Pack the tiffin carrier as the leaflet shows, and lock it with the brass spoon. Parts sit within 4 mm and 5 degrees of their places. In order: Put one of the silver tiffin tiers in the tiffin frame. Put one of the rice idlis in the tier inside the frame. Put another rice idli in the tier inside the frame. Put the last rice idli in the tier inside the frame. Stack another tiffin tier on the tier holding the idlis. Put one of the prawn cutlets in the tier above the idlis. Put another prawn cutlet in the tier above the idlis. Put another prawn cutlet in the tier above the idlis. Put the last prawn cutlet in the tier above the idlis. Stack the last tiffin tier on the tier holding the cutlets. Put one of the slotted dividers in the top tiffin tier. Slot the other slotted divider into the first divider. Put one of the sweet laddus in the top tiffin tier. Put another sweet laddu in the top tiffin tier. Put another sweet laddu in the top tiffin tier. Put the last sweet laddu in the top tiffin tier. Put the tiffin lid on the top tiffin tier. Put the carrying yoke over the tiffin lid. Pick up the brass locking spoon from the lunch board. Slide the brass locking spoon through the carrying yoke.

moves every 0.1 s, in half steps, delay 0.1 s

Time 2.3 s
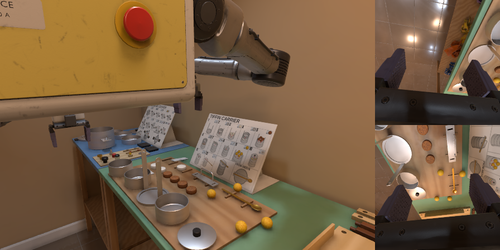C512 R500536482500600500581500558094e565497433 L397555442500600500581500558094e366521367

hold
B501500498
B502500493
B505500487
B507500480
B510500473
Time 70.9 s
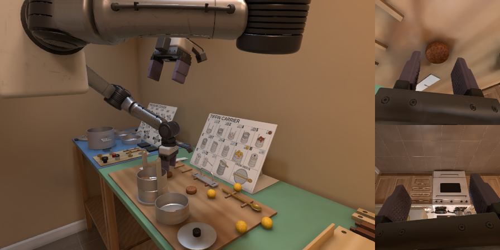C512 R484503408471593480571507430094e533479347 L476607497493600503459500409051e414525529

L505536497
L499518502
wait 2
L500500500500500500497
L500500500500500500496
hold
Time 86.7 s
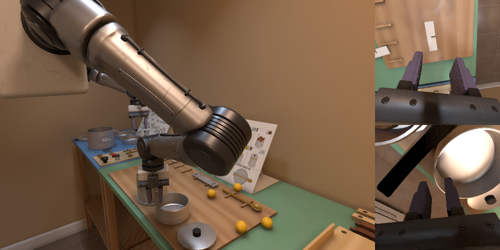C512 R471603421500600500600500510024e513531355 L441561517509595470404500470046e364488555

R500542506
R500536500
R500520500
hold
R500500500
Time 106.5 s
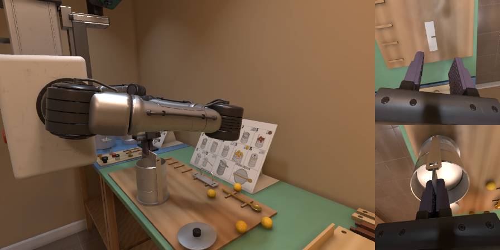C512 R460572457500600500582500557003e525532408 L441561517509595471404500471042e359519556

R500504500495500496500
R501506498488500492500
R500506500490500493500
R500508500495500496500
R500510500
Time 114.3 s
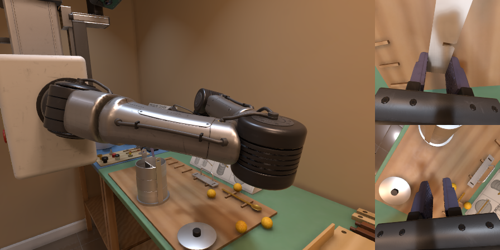C512 R495561435461587532505468594020e532532344 L454593508524595481403522488031e373532556

R429496593542446492500 L557432440496558455500
R428496595545446491500e505534598 L554432442499556451500
R431496591547448490500 L554432444503550451500e527490502
R435496586545454489500 L551436447505546451500
R449498568537464491500 L539450456505536459500
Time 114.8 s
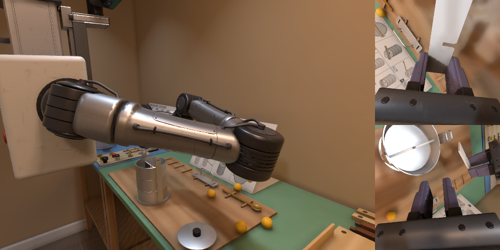C512 R474559463448574543454434559020e532542371 L470573490549577460432563538031e380530556

R465498545525476493500 L526466471503524471500
R482500524514488496500 L514482483500512485500
hold
hold
hold
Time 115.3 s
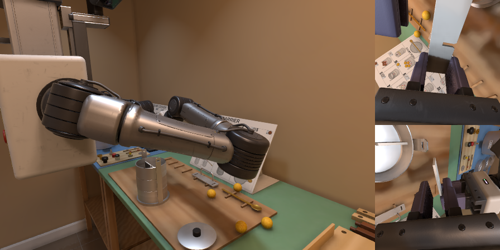C512 R469559469445570545446429545020e531545377 L474568486554571454446571546031e383531556

hold
R490516512
R478534522
R471538526 L499500502
R476532522
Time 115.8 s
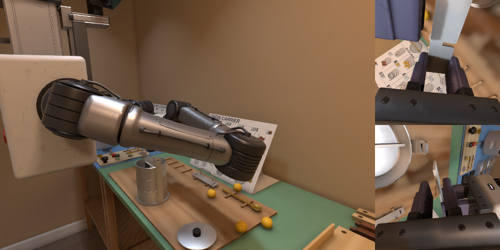C512 R465565473446570545446429545020e529548382 L474568486554571455446571545031e383531556

R488518513
R497506503
hold
R500500500500500500492
hold
hold
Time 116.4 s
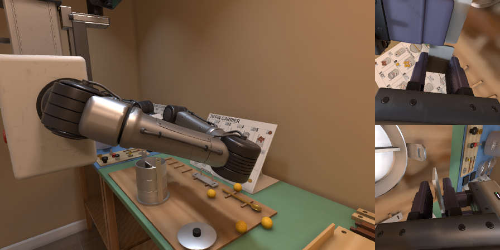C512 R464567475446570546446429545020e528550384 L474568486554571455446571545031e383531556

hold
R500500500500500500495
hold
R500500500498500499497
hold
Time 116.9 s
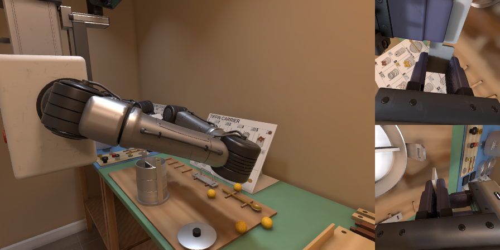C512 R463567475446571545446429546003e528550384 L474568486554571454446571545031e383531556

R500500500500500500500
hold
hold
L500500500501500498511
hold
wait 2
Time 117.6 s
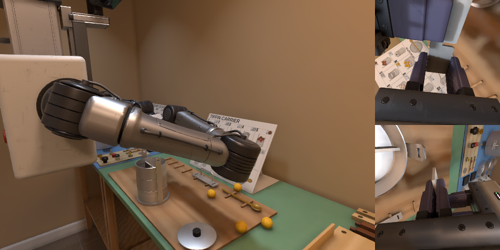C512 R463567475446571545446429546003e528550384 L474568486554571455446571545041e383531556

hold
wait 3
L486482512499500502500
L468464528498496508500
L453468544492482525500
R498496499 L443482553487470542500
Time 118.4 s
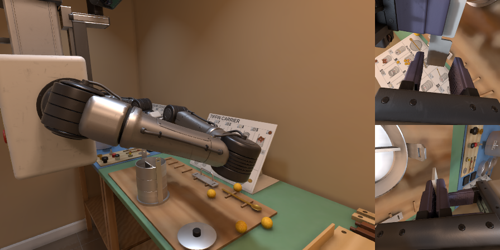C512 R464567475446571545446429546003e528550384 L469563491553572455441569543042e375526557

R501474498 L441492555486460552500
R500452494497500497500 L440496556489456555500
R496460473480506483500 L440498556491452556500
R489486450463512471500 L441498555493450554500e471474497
R483516434455516463500 L441498553498450552500e473474498
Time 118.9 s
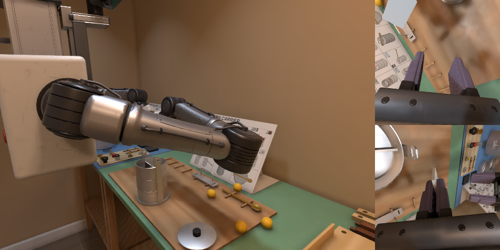C512 R463560471453579539442439554003e531539388 L453561506530588463406534505042e364519556

R485538428453518458500 L446498552499452548500
R488544427453520456500 L455500542502462539500
R488542431459520458500 L470500528502474526500
R490532444467516466500 L485500514502486513500
R493522462478510476500
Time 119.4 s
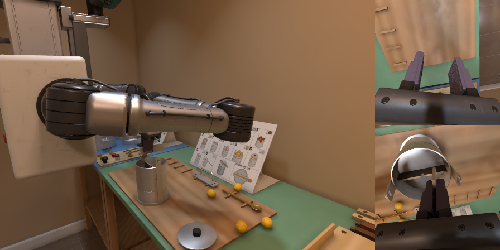C512 R459569452492599508440489580003e529528402 L441561516510595470404501471042e359516556

R496512480487506488500
hold
R500500500500500500500
hold
hold
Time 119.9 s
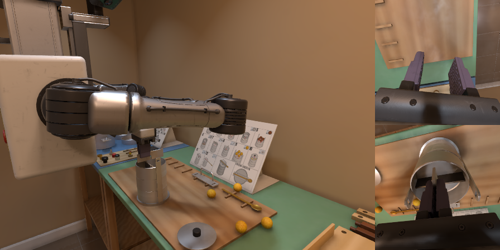C512 R458571448500600500443500582003e527528405 L441561516509595471404500471042e359516556

R502504501504500493500
R502506501508498488500
R502508501507498490500
R500508500504500495500
R500510500
